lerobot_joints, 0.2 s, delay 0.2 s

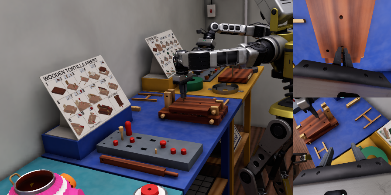R joints 92 17 -81 72 113 -67 -38, 520 62 236, 0 65 -76, 100 0 0, 56. L joints 115 79 -121 115 91 -83 -138, 367 366 112, 0 0 -100, -14 99 0, 7. Torso joints 420. Base. Camera -726 1443 643, 75 -57 -33, -63 -77 -9
{"right_j1.pos": 92.1, "right_j2.pos": 17.5, "right_j3.pos": -81.2, "right_j4.pos": 72.1, "right_j5.pos": 113.0, "right_j6.pos": -66.7, "right_j7.pos": -38.3, "right_grip.pos": 51, "left_j1.pos": 115.3, "left_j2.pos": 79.4, "left_j3.pos": -120.7, "left_j4.pos": 115.4, "left_j5.pos": 91.4, "left_j6.pos": -82.7, "left_j7.pos": -137.6, "left_grip.pos": 6, "t1.pos": 420.4, "forward.pos": 0.0, "left.pos": 0.0, "turn_left.pos": 0.0}

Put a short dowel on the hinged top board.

{"right_j1.pos": 92.1, "right_j2.pos": 17.5, "right_j3.pos": -81.2, "right_j4.pos": 72.1, "right_j5.pos": 113.0, "right_j6.pos": -66.7, "right_j7.pos": -38.3, "right_grip.pos": 51, "left_j1.pos": 113.8, "left_j2.pos": 79.2, "left_j3.pos": -121.3, "left_j4.pos": 115.3, "left_j5.pos": 90.3, "left_j6.pos": -80.9, "left_j7.pos": -137.1, "left_grip.pos": 0, "t1.pos": 420.4, "forward.pos": 0.0, "left.pos": 0.0, "turn_left.pos": 0.0}
